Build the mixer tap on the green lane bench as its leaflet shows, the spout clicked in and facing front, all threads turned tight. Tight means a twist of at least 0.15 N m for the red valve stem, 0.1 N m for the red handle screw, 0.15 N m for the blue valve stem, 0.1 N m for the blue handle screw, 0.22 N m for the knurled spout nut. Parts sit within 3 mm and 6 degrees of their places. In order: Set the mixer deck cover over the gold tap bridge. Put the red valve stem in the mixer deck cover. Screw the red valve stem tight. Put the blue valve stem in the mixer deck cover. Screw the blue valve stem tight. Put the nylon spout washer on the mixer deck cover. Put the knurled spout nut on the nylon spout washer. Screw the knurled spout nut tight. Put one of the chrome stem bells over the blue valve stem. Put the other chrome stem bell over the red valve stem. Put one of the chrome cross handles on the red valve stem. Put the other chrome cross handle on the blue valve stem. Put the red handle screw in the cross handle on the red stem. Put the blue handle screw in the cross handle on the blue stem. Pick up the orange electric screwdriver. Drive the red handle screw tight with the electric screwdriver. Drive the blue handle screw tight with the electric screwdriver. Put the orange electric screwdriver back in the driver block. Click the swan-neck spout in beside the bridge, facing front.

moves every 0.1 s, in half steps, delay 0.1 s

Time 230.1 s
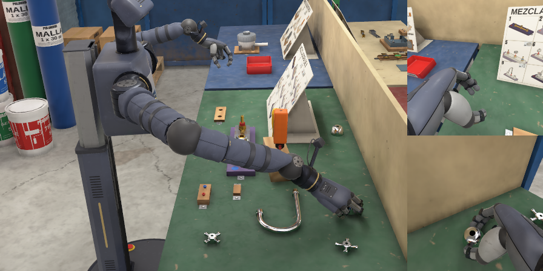C526 R590702545549577541564500423039t515518624i524571626m506573625r490540561l479540555e477636532 L509666776525587457414500449038t515479624i523426625m506427626r490459566l479461560e397644791

R500470500t501513498i500495499m500493498r500501497l500500498
R500484500
R500492500
Rr499501499l500501499
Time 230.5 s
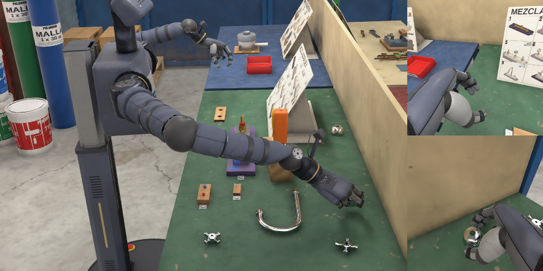C526 R590696545549577541564500423039t515518624i524571626m506573625r490541558l479541552e475633532 L509666776525587457414500449038t515479624i523426625m506427626r490459566l479461560e397644791

hold
hold
R490498510r500501499
R476494522
